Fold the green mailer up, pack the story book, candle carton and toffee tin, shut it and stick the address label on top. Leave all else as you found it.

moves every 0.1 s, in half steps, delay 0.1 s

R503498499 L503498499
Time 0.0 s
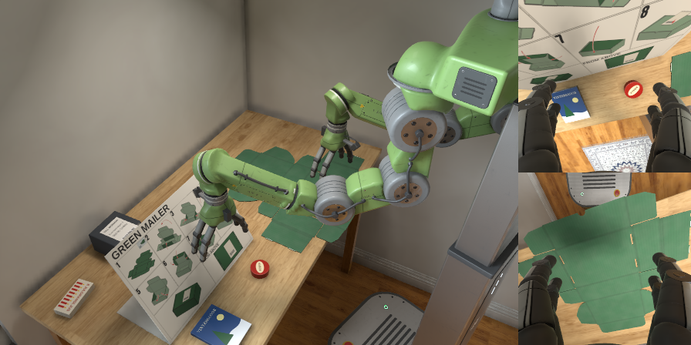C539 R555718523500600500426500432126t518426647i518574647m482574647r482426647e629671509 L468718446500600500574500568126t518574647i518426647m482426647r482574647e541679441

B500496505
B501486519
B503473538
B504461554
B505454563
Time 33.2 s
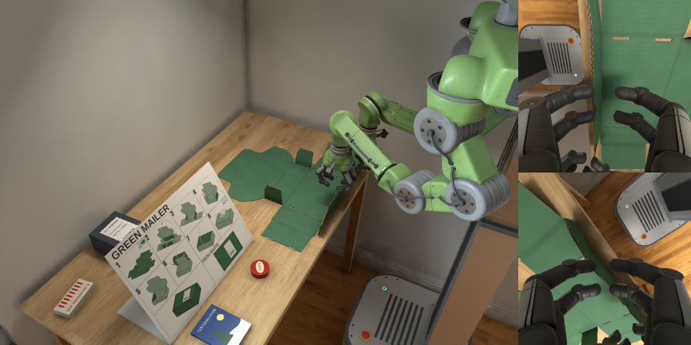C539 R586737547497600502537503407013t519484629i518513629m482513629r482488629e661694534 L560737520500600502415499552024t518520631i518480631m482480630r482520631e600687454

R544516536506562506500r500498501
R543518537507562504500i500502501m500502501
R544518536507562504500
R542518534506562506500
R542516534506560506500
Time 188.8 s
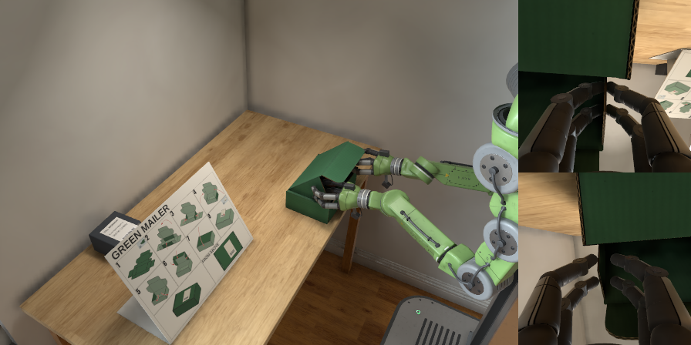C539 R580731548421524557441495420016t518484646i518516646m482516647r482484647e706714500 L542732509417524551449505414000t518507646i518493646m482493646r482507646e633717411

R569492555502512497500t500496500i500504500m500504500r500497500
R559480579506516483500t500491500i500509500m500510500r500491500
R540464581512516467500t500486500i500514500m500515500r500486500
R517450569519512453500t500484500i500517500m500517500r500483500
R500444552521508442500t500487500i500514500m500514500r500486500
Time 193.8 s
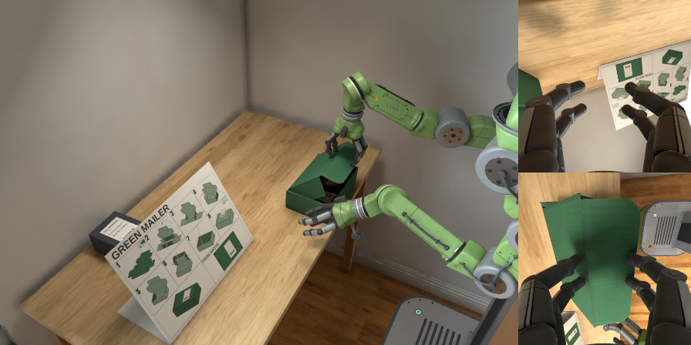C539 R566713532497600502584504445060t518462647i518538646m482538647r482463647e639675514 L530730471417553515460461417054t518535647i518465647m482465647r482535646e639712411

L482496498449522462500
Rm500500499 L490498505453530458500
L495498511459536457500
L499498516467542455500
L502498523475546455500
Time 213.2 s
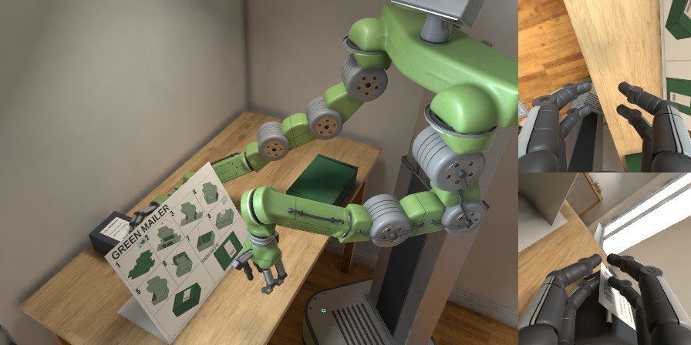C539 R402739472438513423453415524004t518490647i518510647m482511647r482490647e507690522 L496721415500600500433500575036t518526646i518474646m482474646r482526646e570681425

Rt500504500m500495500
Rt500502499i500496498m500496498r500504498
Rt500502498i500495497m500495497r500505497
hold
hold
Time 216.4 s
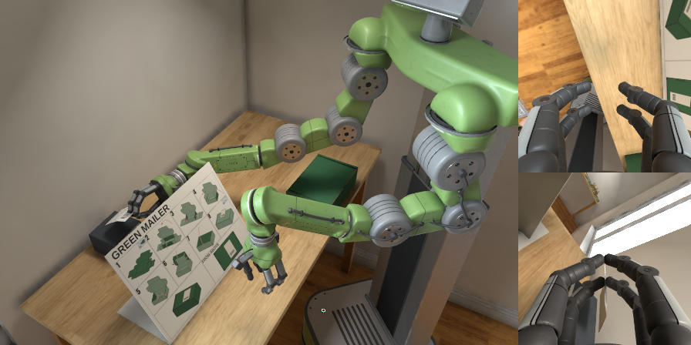C539 R405717472436510424462409519000t518493646i518506646m482507646r482494646e521693522 L496721415500600500433500575036t518526646i518474646m482474646r482526646e570681425

Ri500496498
Rt500503499
B498501497
B494502490
B488504479
Rt500502499 B482506467
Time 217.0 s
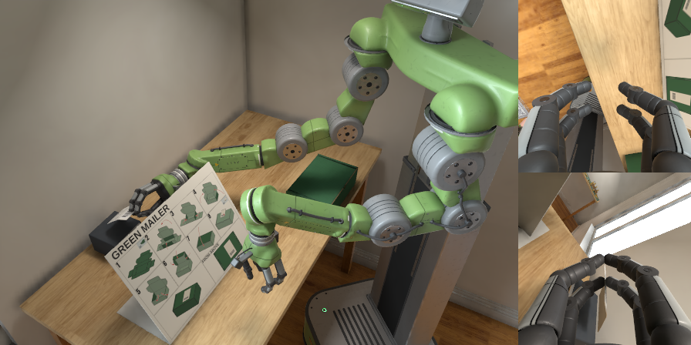C539 R406717475435511425462409520000t518494646i518506646m482507646r482494646e522693523 L496721416500600500435500576036t518526646i518474646m482474646r482526646e570681425

B476509456
B471511446
B467513437
Rt500502499 B463515429
B460516424
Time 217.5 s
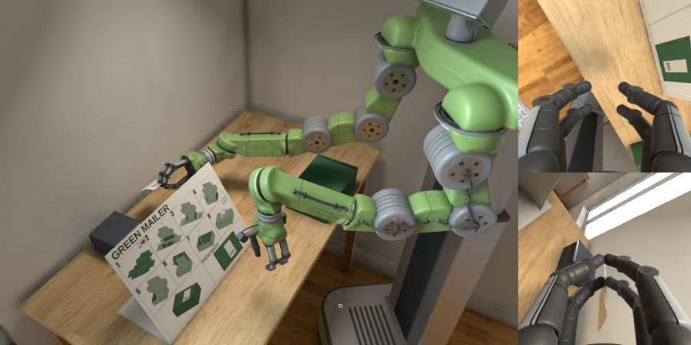C539 R423717509422510438467409526000t518493646i518506646m482507646r482494646e543693534 L501721435500600500449500586036t518526646i518474646m482474646r482526646e575681429

B457517420
B456518417
B455519416
B456518417
B458517420
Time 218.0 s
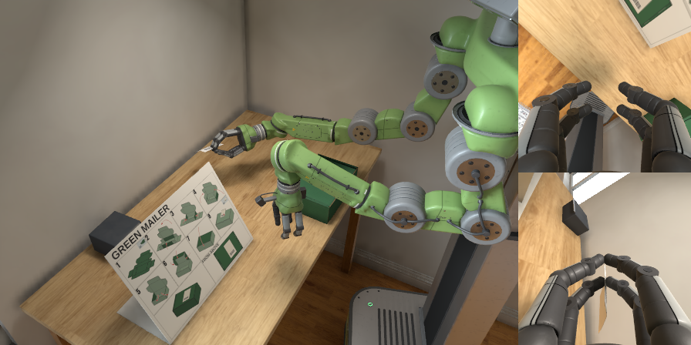C539 R463717555408510463476409535000t518493646i518506646m482507646r482494646e584693544 L516721461500600500476500597036t518526646i518474646m482474646r482526646e584681434

B460516424
B462515429
B466513436
B471511445
B477509456
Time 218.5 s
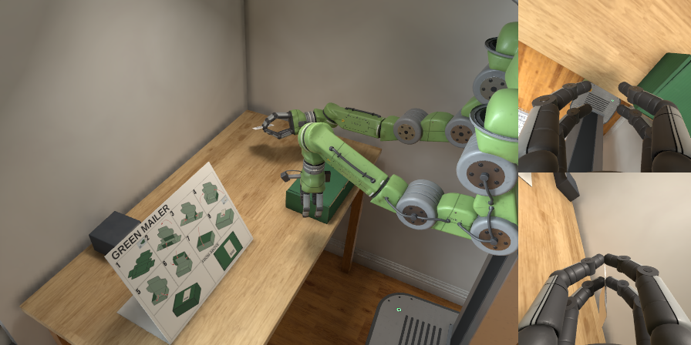C539 R506716584401510487485409540000t518493646i518506646m482507646r482494646e622692543 L534721480500600500502500600036t518526646i518474646m482474646r482526646e594681437

B482507467
B488504478
B494502489
hold
hold
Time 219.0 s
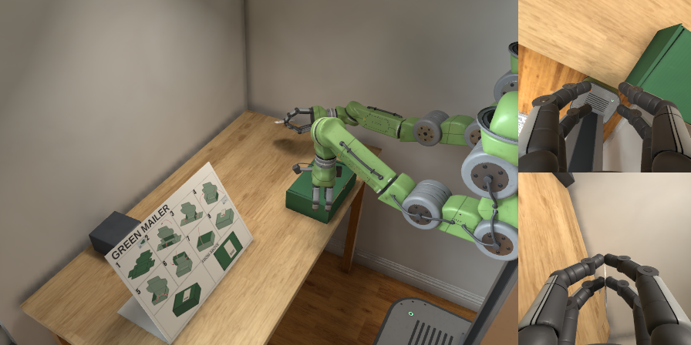C539 R523716591401510496489409541000t518493646i518506646m482507646r482494646e637692539 L542721485500600500511500599036t518526646i518474646m482474646r482526646e598681437

hold
hold
hold
hold
hold
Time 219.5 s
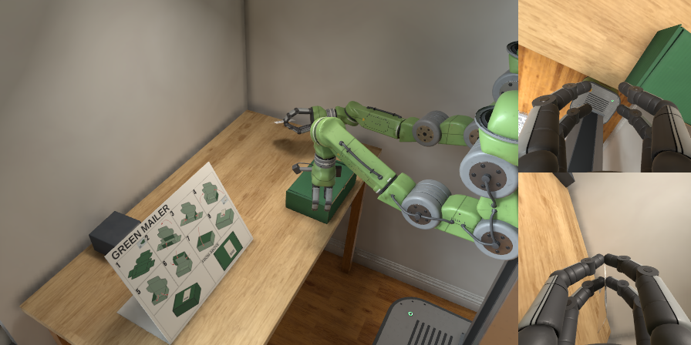C539 R523717591401510496489409541000t518493646i518506646m482507646r482494646e637693539 L541721485500600500511500599036t518526646i518474646m482474646r482526646e598681437

hold
hold
hold
hold
R521498471500490500500 L495500533500512500500t500497500i500503500m500503500r500497500
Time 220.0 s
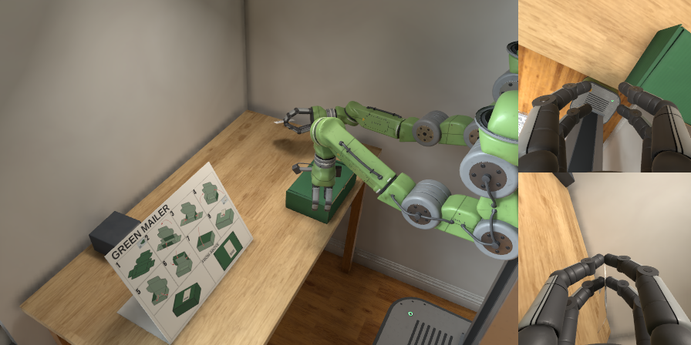C539 R523717591401510496489409541000t518493646i518506646m482507646r482494646e637692539 L541721485500600500511500599036t518526646i518474646m482474646r482526646e598681437

R541498443500480500500 L487504568500524500500t500495499i500508498m500508498r500492498
R556498424500472500500 L482504593500534500500t500499500i500502500m500501500r500498500
R561498418500468500500 L482506601500538500500t500496499i500506499m500506499r500494499
R563498414500466500500 L482504605502540501500t500501501i500498501m500499501r500502501
R564498413499466502500 L480504604502538501500m500499501
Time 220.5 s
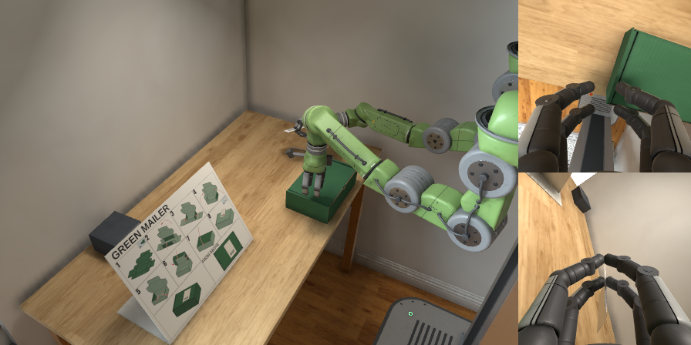C539 R534717575403511477481410538000t518493646i518506646m482507646r482494646e645696533 L537723505501600499535501594026t518521646i518480646m482479646r482521646e590678449

R565496411501466503500 L482504593503534502500
R565498411501466503500 L487502575503528502500
R562498412500466500500e524500475 L494500542503516502500e487494527
R563498410500466500500i500497499e522498476 L497498515e492506512
R563496410499466502500
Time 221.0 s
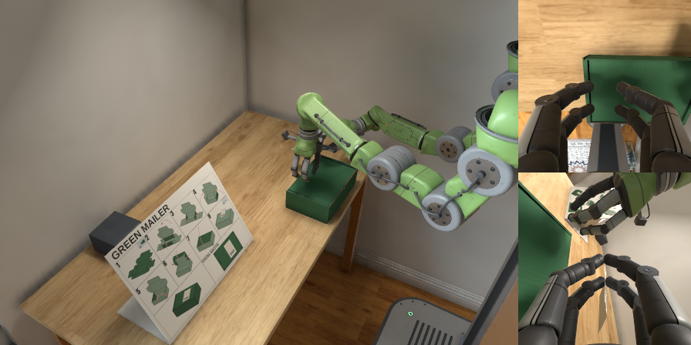C539 R550716553413511452471410531000t518493646i518506646m482507646r482494646e654699525 L534723523500600499555501584030t518523647i518477646m482478647r482523646e582673464

R562498412499466502500 L502500497
R555498423500468500500
R543500437500474500500
R526498464499484502500
R511500483
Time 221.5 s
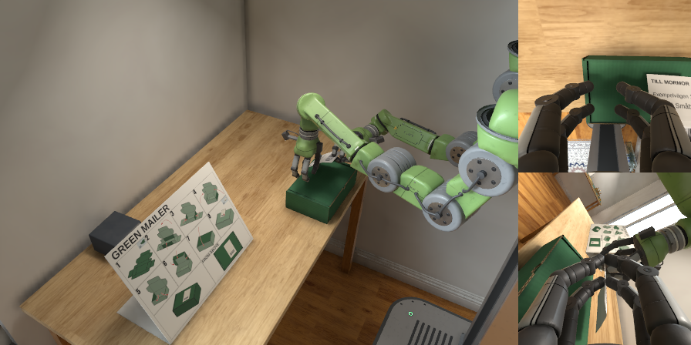C539 R564716534427511433465409524000t518493646i518506646m482507646r482494646e659699518 L534724523500600500555500584030t518523647i518477646m482477647r482523646e582675464

Ri500496498
hold
hold
hold
hold
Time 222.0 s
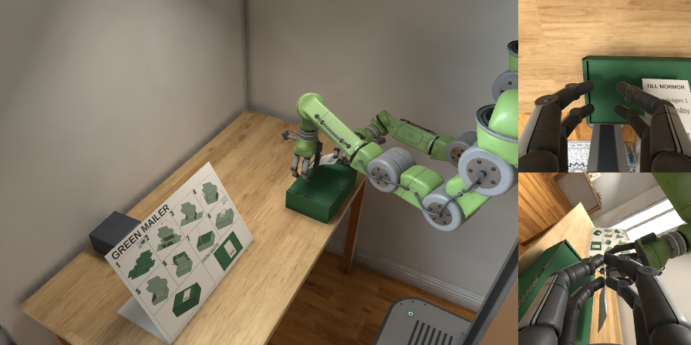C539 R564716533428510431465409524000t518493646i518506646m482507646r482494646e659699518 L534724523500600500555500584030t518523647i518477646m482477647r482523646e582675464

R498498499
hold
hold
hold
hold
R498516499
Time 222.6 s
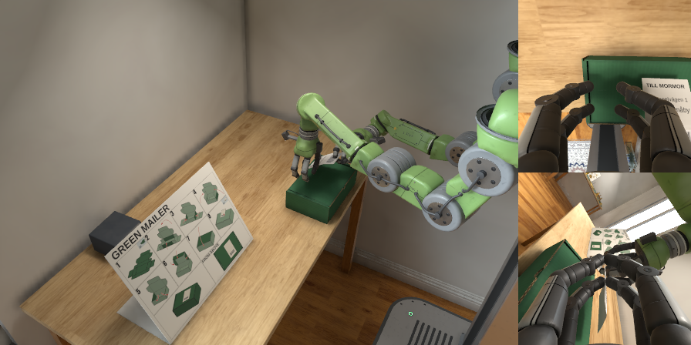C539 R564716533428510431465409524000t518493646i518506646m482507646r482494646e659699518 L534724523500600500555500584030t518523647i518477646m482477647r482523646e582675464

R496534502501498498500
R496540502499498497500
R497534501497498493500 L503500502
R501528498491500485500 L519502529
R502522497486500477500 L538506558
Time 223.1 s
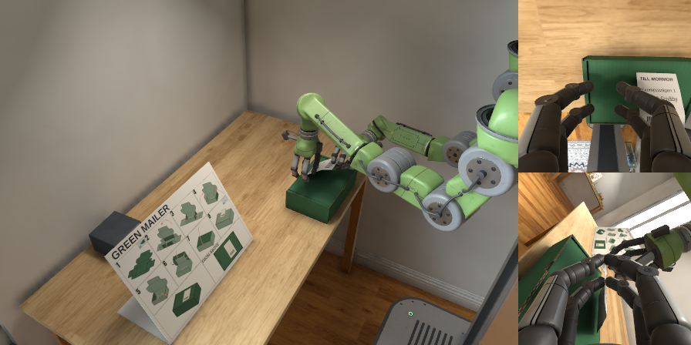C539 R563724534429510430463410524000t518493646i518506646m482507646r482494646e657700520 L534724523500600500555500584030t518523647i518477646m482477647r482523646e582675464

R504518498485500476500 L553508580
R503512499485500479500 L557514585500498500500
R503506499491500485500 L545530567
L529546540
L515552514
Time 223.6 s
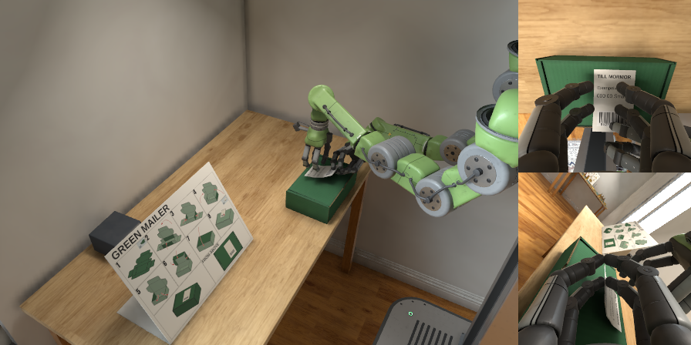C539 R564728534432515429447422534000t518493646i518506646m482507646r482494646e656700522 L545728542500600499554501584030t518523647i518477646m482477647r482523646e585673476

L507546500
Ri500497499 L503538495
R499498497 L501532496
L501524496
Lr500501501
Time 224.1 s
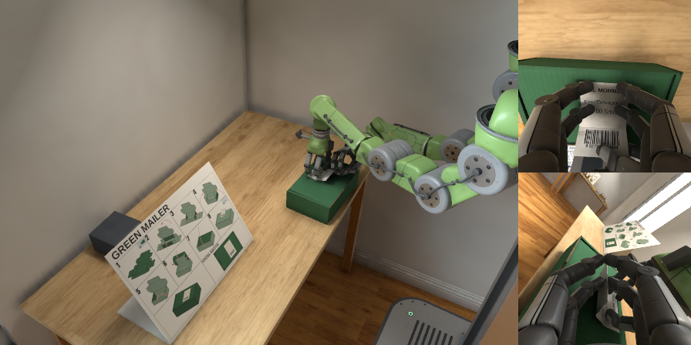C539 R564728533432516429447422534000t518493646i518506646m482507646r482493646e656699522 L547737544500600500554500584030t518523647i518477646m482478645r482522646e585677477

Lm500498502
hold
Lm500497502
Lm500497503r500502502
hold
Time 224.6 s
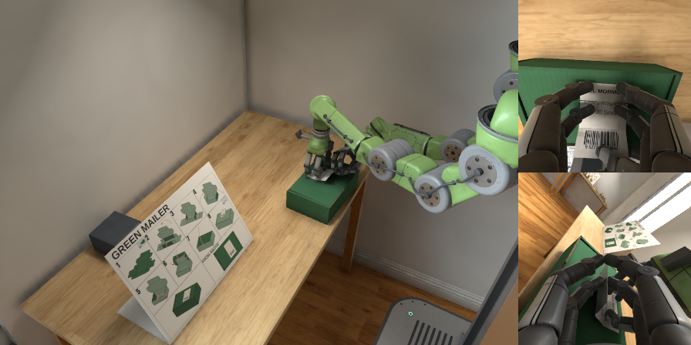C539 R564728533432515429447422534000t518493646i518506646m482507646r482493646e655699522 L547737544500600500554500584030t518523647i518477646m482478645r482522646e585677477

R498496499 Lt501501500
Rt500499500i500500499m500499499r500502499 Lm500496503r500503502
R498496499t500495500i500505500m500504500r500497500
Rt500492500i500509500m500508500r500493500 Li500500501
Rm500508501r500493500 Lm500495503r500504501
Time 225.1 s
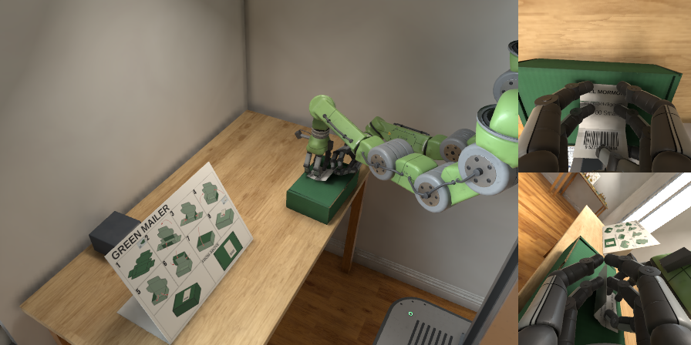C539 R563728534432515429447422534002t518490646i518509646m482509646r482490647e655699522 L547737545500600500554500584031t519523647i518477646m482479646r482522647e585677478

R501498498i500505501m500505501r500495500
Rr500497500 Lt499500500m500494503
R508496495 Lr500504501
R517494489r500501499 Lm500493503r500505501
R527492484 Lm500492503
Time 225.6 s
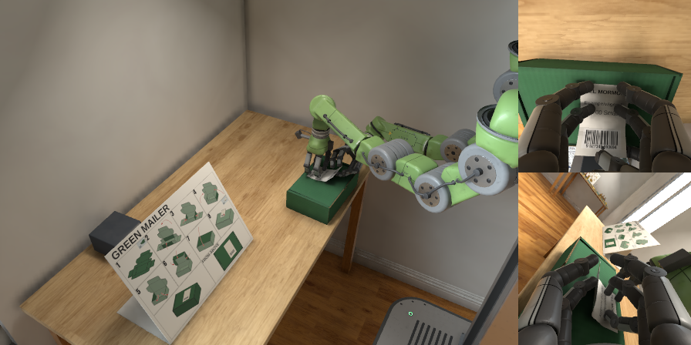C539 R564727533432516429447422534014t518485646i518515647m482515647r482481647e656699522 L547737544499600500554500584030t518524647i518478647m482479646r482522647e585677478

R535490482r500503499
R545484486r500503499 Li500498501
R548476496500500500500t500496501i500503500m500504500r500499499 Lm500493502
R544466524502508504500t500491501i500509500m500509500r500492499 Li500497501r500501501
R538458548505514508500t500488500i500512500m500512500r500487499 L500518493m500493502
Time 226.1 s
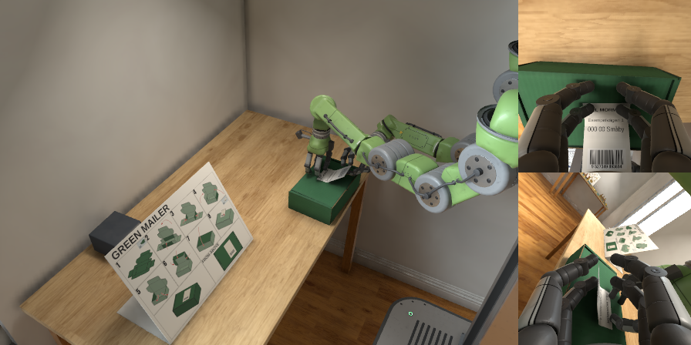C539 R574724531431515429448422534018t518483647i518517647m482517647r482482647e662699516 L547737545500600500554500584029t518523647i518478647m482477647r482525647e585677477

R530456567506518509500m500510500r500487499e512484503 L500502493m500494501e501512496
R524460573508520510500r500490499 L500486493
R520464565508518510500 L499466494i500497501r500499500
R516470549506516509500r500497500 L501452496i500499500m500503499r500498499
R510480525r500500501 L503458495i500501499m500505498
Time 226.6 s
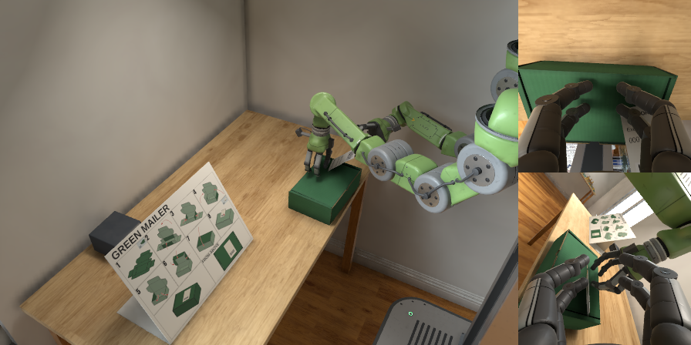C539 R580714549419513442460416537039t518472646i518528647m482528647r482467645e665697516 L547733544500600500554500584032t518523647i518476647m482471648r482525648e586677477

Rr500501501 L503472495m500506498r500498499
R501498498r500503501 L501486496
Rr500503501
Rr500504500
hold
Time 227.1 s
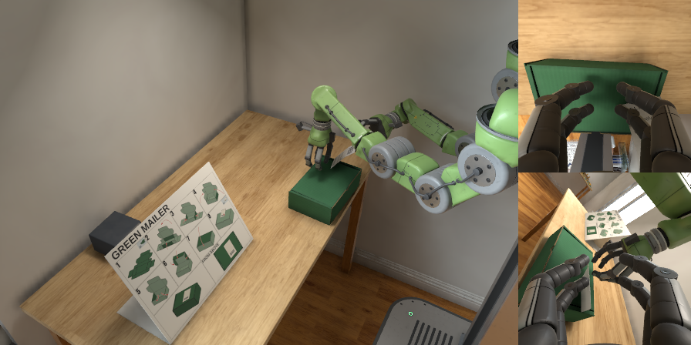C539 R581712551418512445462415537039t518472646i518528647m482528647r482469647e666696516 L547728544500600500554500584031t518523647i518477646m482477646r482523646e585675477

Rr500503500 L501498498
hold
hold
Rr500501500
hold
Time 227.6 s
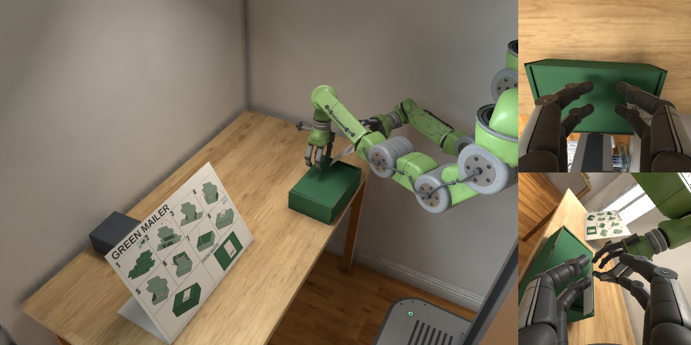C539 R581712551418512445462415537039t518472646i518528647m482528647r482472647e666696516 L547728544500600500554500584031t518523647i518477646m482477646r482523646e585674477

hold
hold
hold
hold
hold
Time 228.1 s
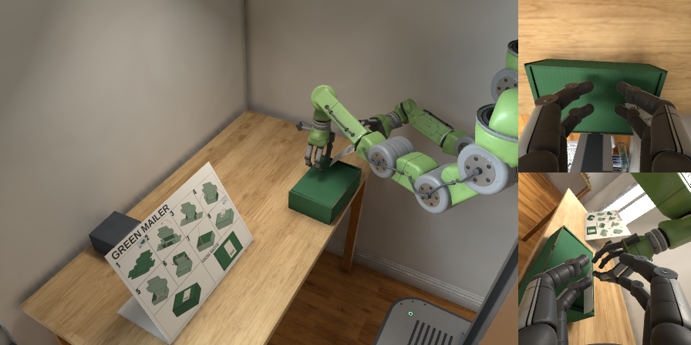C539 R581712551418512445462415537039t518472646i518528647m482528647r482473647e666696516 L547728544500600500554500584031t518523647i518477646m482477646r482523646e585674477

R498498499r500499500 L499498497
R494498501 L496498499 B497500500
R491500503 L491498503 B494500500
R487500506 L486498507 B491500500
R485496509 L485498509 B489500500
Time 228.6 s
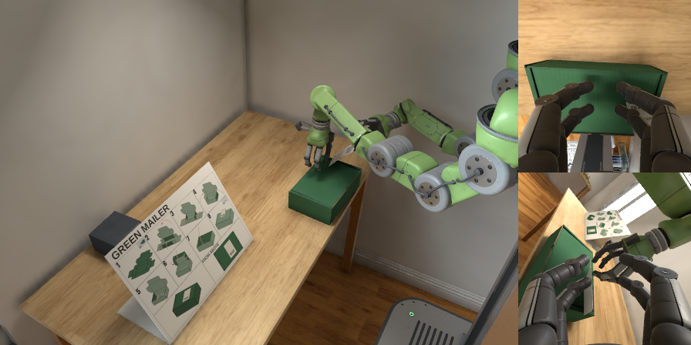C539 R580712552418513445462415537039t518472646i518528647m482528647r482472647e666696517 L547729544500600500554500584031t518523647i518477646m482477646r482523646e586674477

R481498511e491502513 L481498511e482472517 B486500500
R477498514e485498523 L478498512 B485500500
R477498514 L475496512 B485500500
R477498514 L475498512 B485500500
R478500512 L478498512 B486500500
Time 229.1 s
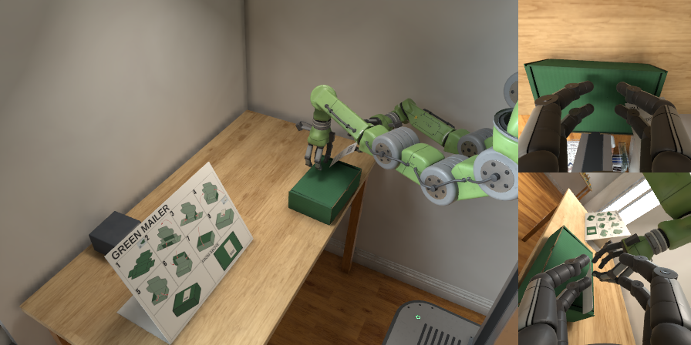C539 R581712551418512444462415537039t518472646i518528647m482528647r482472647e668696518 L547728544500600499554500584031t518523647i518477646m482477646r482523646e587668478

R479498510 L482500510 B488500500
R486498507 L486498507 B491500500
R490498505 L491498503 B493500500
L494498501
hold
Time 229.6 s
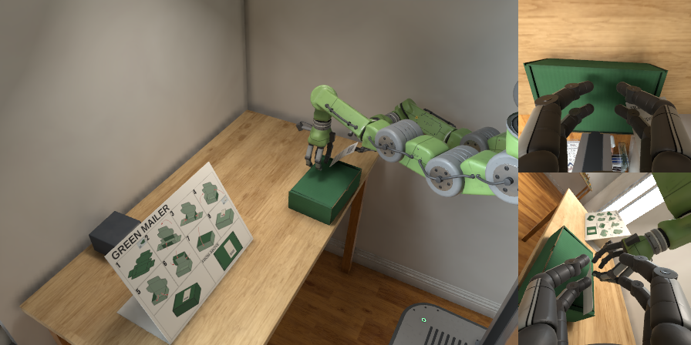C539 R581712551418512445462415537039t518472646i518528647m482528647r482472647e670696519 L547728544500600500554500584031t518523647i518477646m482477646r482523646e588662478

R499498497
hold
hold
R502498497r500500499
hold
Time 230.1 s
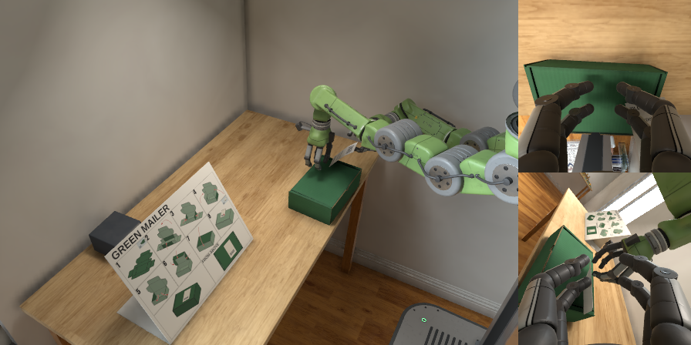C539 R581712551418512445462415537039t518472646i518528647m482528647r482472647e670695519 L547729544500600500554500584031t518523647i518477646m482477646r482523646e588662479

hold
hold
hold
R499500494502502501500i500499500m500499500r500499501 L502496497500496500500
R495504482513510506500t500506500i500493500m500494500 L505484492500474500500t500495500i500505500m500504500r500495500
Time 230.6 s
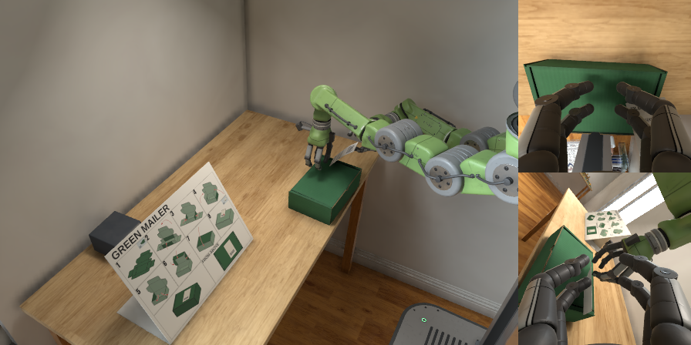C539 R581712551418512445462415537039t518472646i518528647m482528647r482472646e670696519 L547729544500600500554500584031t518523647i518477646m482477646r482523646e588662479

R486510470522520510500t500511500i500487500m500488500r500499501 L510470488500450500500
R481514456526522512500t500511500m500488500 L514462483502440501500t500495500m500504500r500495500
R476514453525520514500t500499500i500498499m500498499r500504499 L513464484502442501500t500495500i500505500m500504500r500495500
R474516452517512511500t500500498i500496496m500496497r500511497 L508478488501464498500t500496500i500505500m500504500r500495500
R472516455510504507500t500504497i500490494m500491495r500518495 L502492497498486499500m500504500
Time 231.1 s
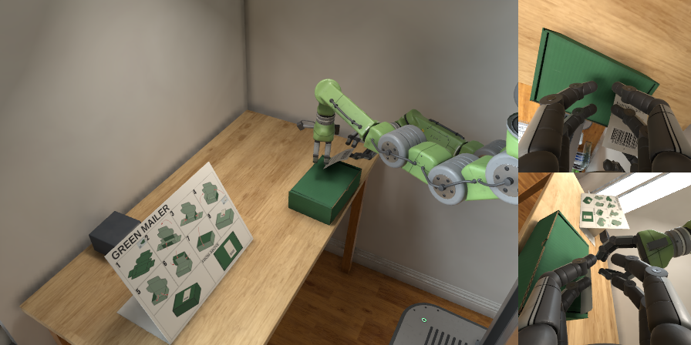C539 R576715543409513460475407525021t518480646i518517646m482518646r482473646e676700506 L549721542499600501515500599017t518516647i518483647m482482646r482517647e590665476

R471514457507500504500t500509496i500486494m500487494r500518495 L501500498498498499500t500497499i500504499m500504499r500496499
R471516457507500504500i500490496m500490496r500512496 Lt500492497i500510496m500510496r500490496
R473512456506500506500t500508498i500490497m500490497r500510497 Lt500499500i500501500m500501500r500499500
R477510461504498505500t500507499 Lt500502501i500497501r500503501
R488506475503498502500i500494499m500493499r500506499 Li500495502m500496503
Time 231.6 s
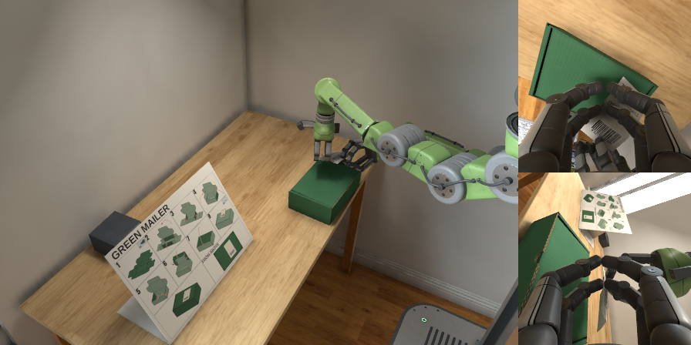C539 R568719533408511461480404520000t518490642i518503640m482505641r482491641e678702501 L549721542500600500512500599005t518511645i518490645m482488645r482510645e590664476

Rt500500501i500502502m500501502r500500501
Rt500496503i500507504m500507504r500494503
Rt500496502
Rt500501500i500501501m500501501r500500501
Rt500498501i500506502m500505502r500498502 Lm500501499
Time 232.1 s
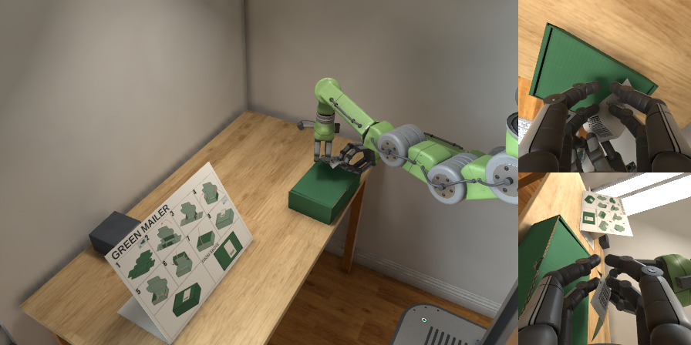C539 R567720531409511461480404519005t518487645i518509644m482510645r482486645e678702501 L549721542500600500512500599011t518514646i518486646m482485647r482514646e590664476

Rr500498503 L501498496
Ri500506502
L501498496
hold
hold
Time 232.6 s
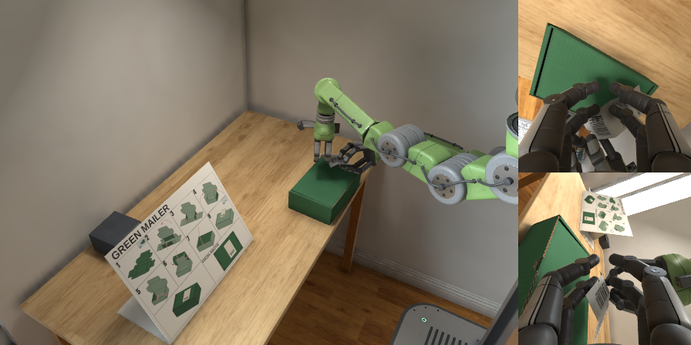C539 R567720531409511461480404519012t518486646i518514646m482514646r482484648e678702501 L549721542500600500512500599012t518514646i518486646m482486646r482514646e590664476

hold
Rr500501500 L493496486
L484494473
L480494465
Rr500501499 L482494465
